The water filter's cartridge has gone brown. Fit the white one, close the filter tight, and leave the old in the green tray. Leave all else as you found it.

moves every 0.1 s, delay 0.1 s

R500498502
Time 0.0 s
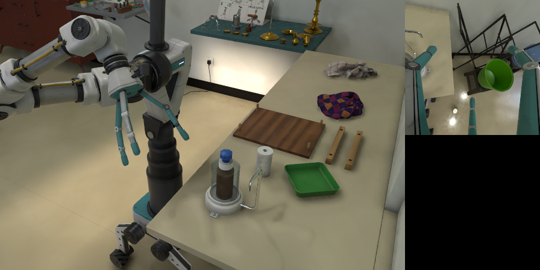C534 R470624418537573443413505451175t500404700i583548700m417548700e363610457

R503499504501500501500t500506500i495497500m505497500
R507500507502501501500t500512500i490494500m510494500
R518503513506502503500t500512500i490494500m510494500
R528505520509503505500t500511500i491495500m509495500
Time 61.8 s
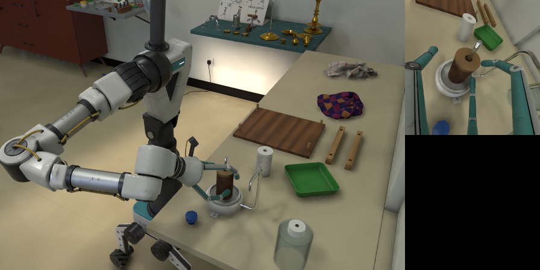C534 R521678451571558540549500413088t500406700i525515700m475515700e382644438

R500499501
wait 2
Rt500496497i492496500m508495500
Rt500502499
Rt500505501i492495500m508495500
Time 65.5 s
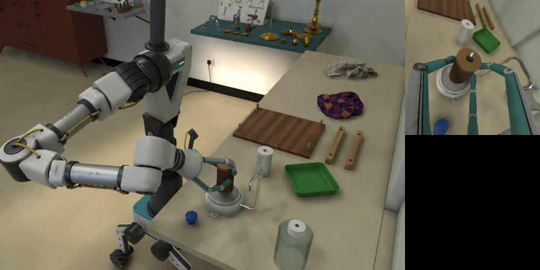C534 R521668451571559540549500413043t500450703i513510701m486510700e384641436

R501431500i498494497m503492497e510482488
R501431500e512479487
R504436502i501498499m502498499e514476486
R509444504500501500500i503496500m503497500e515473486
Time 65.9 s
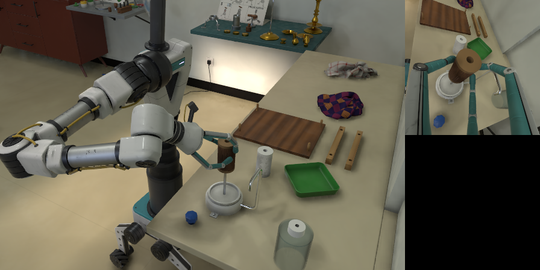C534 R521648451571559540549500413042t500450703i512509699m485509699e387636432

R522467510500504499500i504494500m504496500e514472488
R535490515500507499500i503490499m504491499
R548511519500510499500i500488499m504487498
R555522521500511500500i497487498m504486497
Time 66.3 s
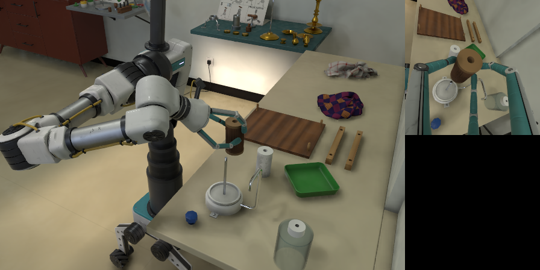C534 R529636453573558536545500411043t500452703i516510700m488511700e394622426

R558527522500512500500
R558529522500512500500
R558529522500513499500e554449487
R558529522500513499500
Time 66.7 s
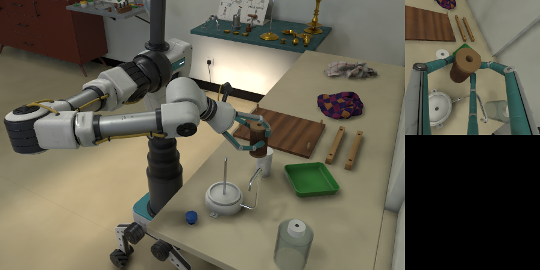C534 R549645459576559526532500405042t500449703i515507700m488509700e410604421

R557527522500512499500
R554526521500511499500e578439506
R553527522499510500500e582457507
R554528522499511500500e584481505
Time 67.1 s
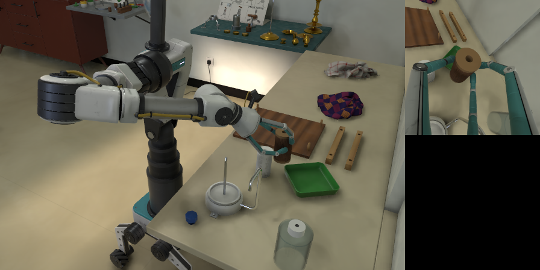C534 R568655465580559515519500402042t500449703i515507700m488509700e436583422

R558528522500512499500
R560528521500513499500
R550530518500512499500
R534533514500511499500e557526504
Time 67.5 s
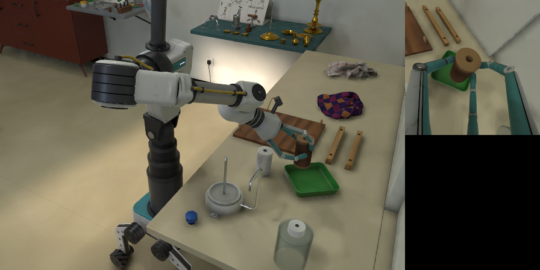C534 R587665471580559505506500400042t500449703i515507700m488509700e465585424

R517527508500508498500e533521501
R507515503500505498500e515514499
hold
hold
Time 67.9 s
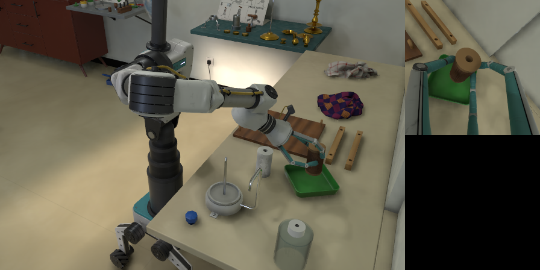C534 R594674473581558499498500400042t500449703i515507700m488509700e474590424

hold
hold
R499504501500500501500
R499510502500500502500
R499519502500500504500
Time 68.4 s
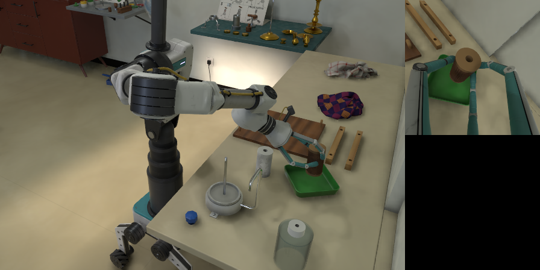C534 R594674473581558498498500400042t500449703i515507700m488509700e474590424

R500525503501500505500
R500526503
R499522503501500503500
R499515502
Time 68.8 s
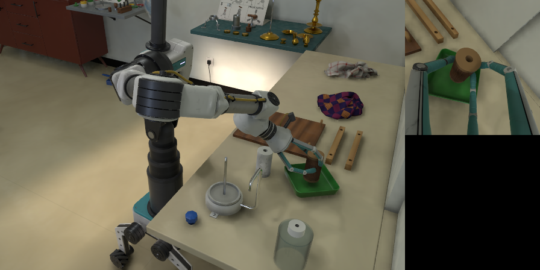C534 R594682474579562499498501400042t500449703i515507700m488509700e477593425

R499508501
hold
hold
hold
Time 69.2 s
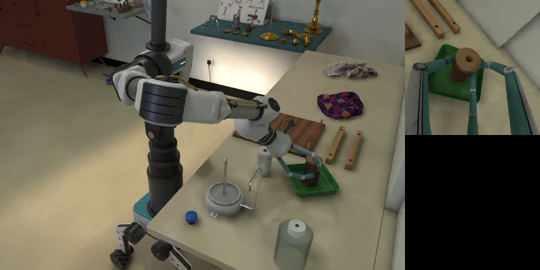C534 R594686474578563499498501400042t500449703i515507700m488509700e479595425

hold
Rt500491501i496501499m497498499
Rt500490500i495502498m496498498
Rt500488500i494502498m495498498
R500499502t500491500i499501499m497500499
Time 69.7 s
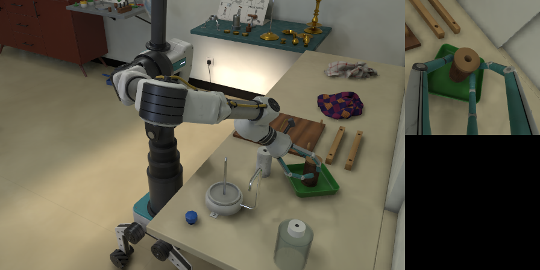C534 R594686474578563499498501400047t500441704i511508699m485507699e479595425

Rt500499501i502499501m501501501
Rt500503500i503499501
Rt500503500m503501501
Rt500493498
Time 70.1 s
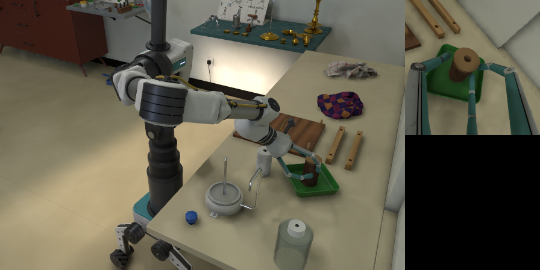C534 R594686474578563499498501400050t500437704i512508699m485507699e479595425

Rt500491498
Rt500491497i501500500
Rt500491497
Rt500493498
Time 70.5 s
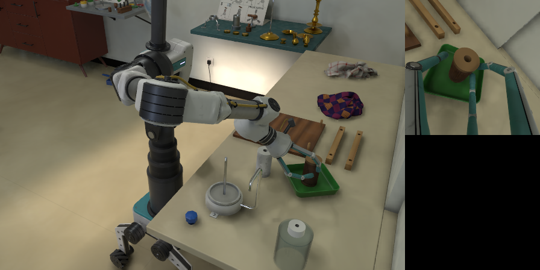C534 R594686474578563499498501400055t500429701i513508699m486508699e479595425

Rt500495499
hold
R499497501
R499495499
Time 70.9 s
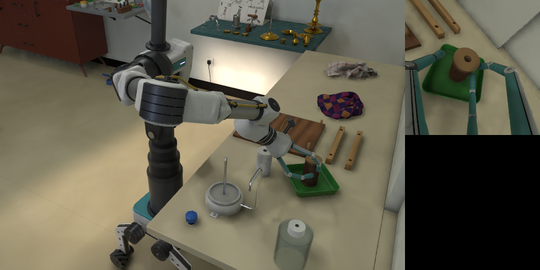C534 R594686474578563499498501400060t500422700i513508699m486508699e479595425

R497488498
R496479496
R494467497
R492456498
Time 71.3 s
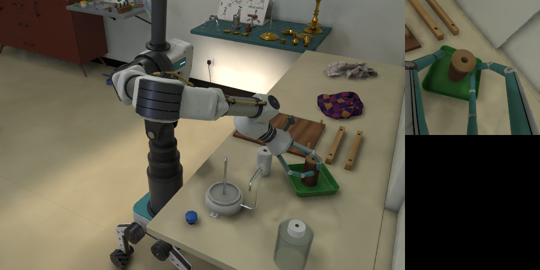C534 R593680472578563499498501400060t500422700i513508699m486508699e475590425

R487453501
R480457505499498500500e468475501
R468469510499495499500
R455483514499492499500
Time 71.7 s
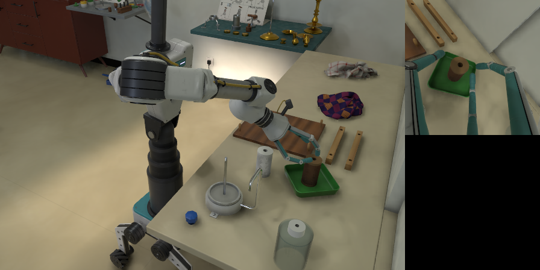C534 R587666473578563500499501400060t500422700i513508699m486508699e466581426

R444494518500490499500
R439499521500489499500
R440501522500489499500
R443502520500490499500
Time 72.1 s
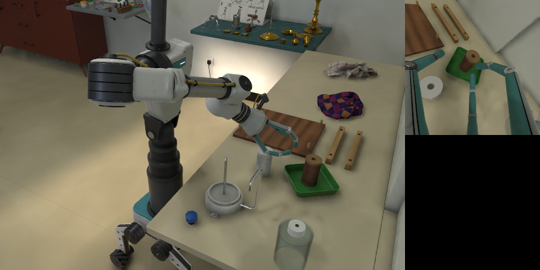C534 R567665479579561509511500401060t500422700i513508699m486508699e448583422

R453502518500492499500
R465501514500494499500
R479501510500496500500
hold
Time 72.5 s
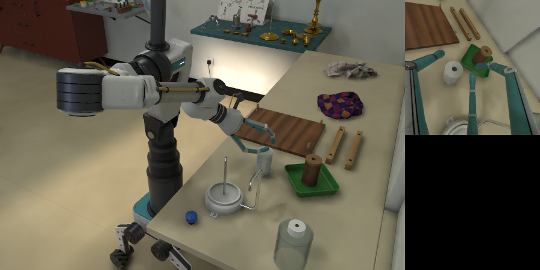C534 R554665484579560515519500402060t500422700i513508699m486508699e436586421

hold
hold
hold
hold
hold
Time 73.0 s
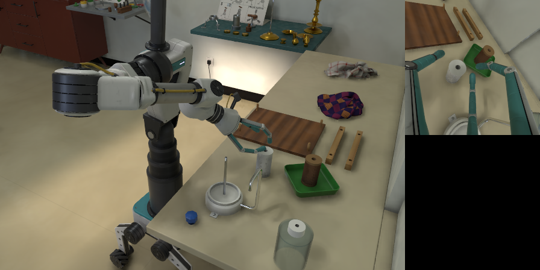C534 R553666484578560516520500402060t500422700i513508699m486508699e434586421

hold
R500500502
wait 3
R500503502
R501507502
R503516503
R505523504
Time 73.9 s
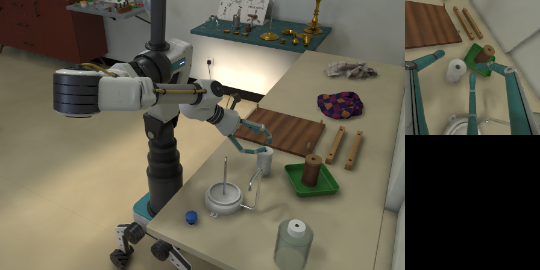C534 R553667484578560516520501402060t500422700i513508699m486508699e436588420

R506532505
R506536505
R505535505
R505530506
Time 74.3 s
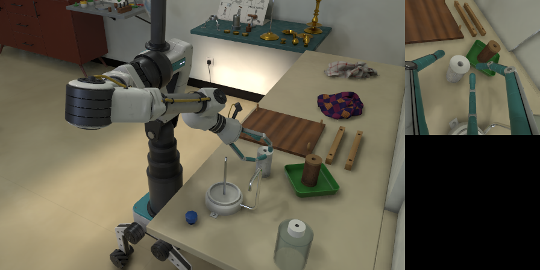C534 R555678485578560516520501402060t500422700i513508699m486508699e443596417

R503523507
R502516507
R501510506
R501506504
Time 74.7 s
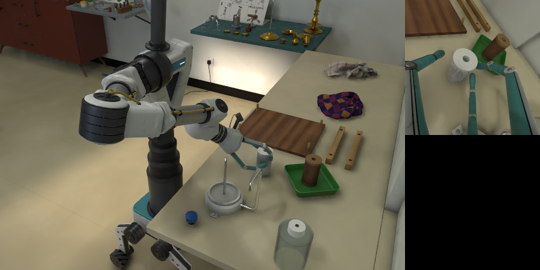C534 R556686487578560516520501402060t500422700i513508699m486508699e448601416

R500503503
hold
hold
hold
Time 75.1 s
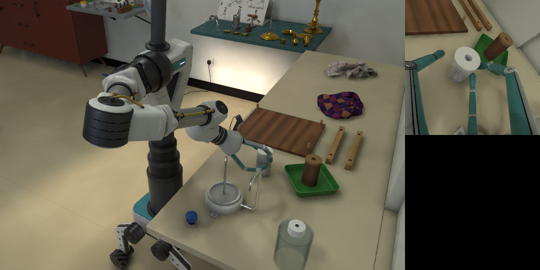C534 R556687488578560516520500402060t500422700i513508699m487508699e449602416

Rt500508500
Rt500515502
Rt500515501
Rt500515501
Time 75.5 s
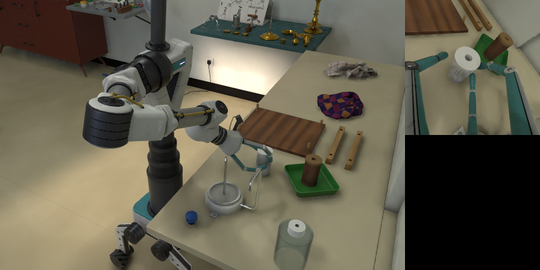C534 R556687488578560516520500402051t500436701i513508699m487508699e449602416

Rt500515500
Rt500515500
Rt500515499
Rt500515499i500498500m500498500
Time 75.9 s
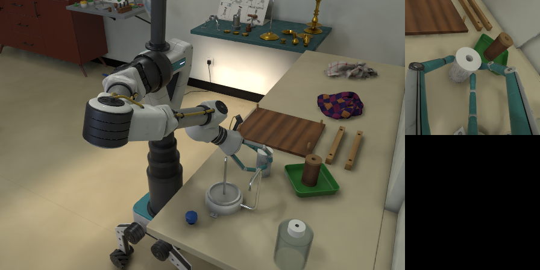C534 R556687488578560516520500402044t500449701i514510699m487510699e449602416

Rt500515499i499495501m500495501
Rt500515499i499491500m500492500
Ri498488499m501488499
Ri496486497m502487497
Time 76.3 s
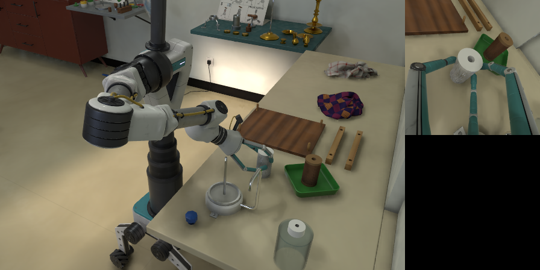C534 R556687488578560516520500402043t500452701i514511701m487511701e449602416

Ri495486496m504486496
hold
R500496502
R500491502
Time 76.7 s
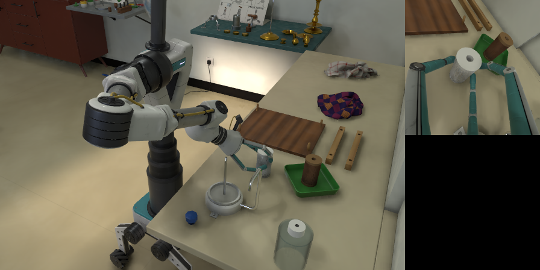C534 R556687488578560516520500402042t500450701i514508700m487509700e449602416

R500481501
R499469500
R494459495
R486453488499499500500
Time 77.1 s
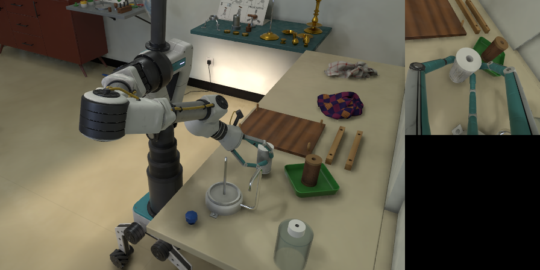C534 R556679487578560516520500402042t500449701i513508700m487508700e445595417

R477452479e428480512
R471453473e414498513
R468453469e407524513
R467452468
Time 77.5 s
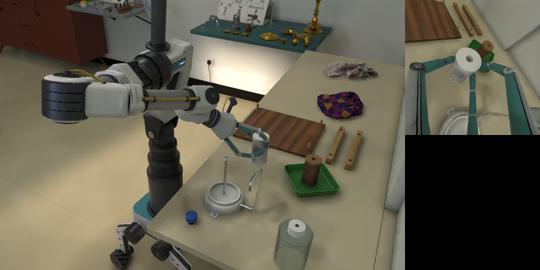C534 R547664478578561515520499402042t500449701i513508700m487508700e420592421

R466452468
R465453469501498500500
R464454469501497500500
R463454468
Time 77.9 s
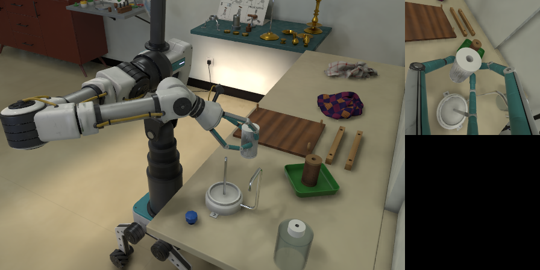C534 R536648466578560517521500402042t500449701i513508700m487508700e397617425

R463454467500498500500
R463453466
R467464469500499501500e494535508
R475487477
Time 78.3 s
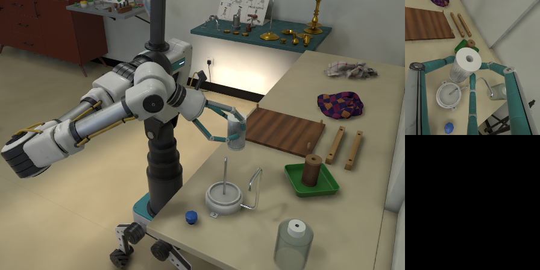C534 R524632455578559519523500403042t500449701i513508700m487508700e393635428

R484509486
R492518493
R497515498
R499508501
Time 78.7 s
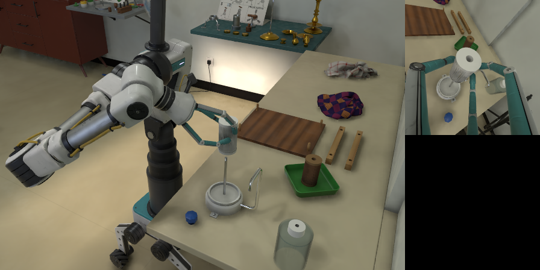C534 R520636451578560519524501403042t500449701i513508700m487508700e391644431

hold
hold
hold
R500500502
R500502502
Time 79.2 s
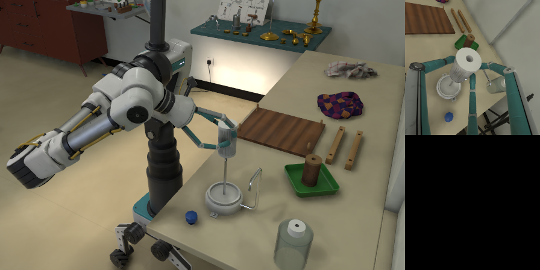C534 R519637451578560519523500403042t500449701i513508700m487508700e391644431

R499506502499500501500
R499510503
R499513503
R500515503500500501500
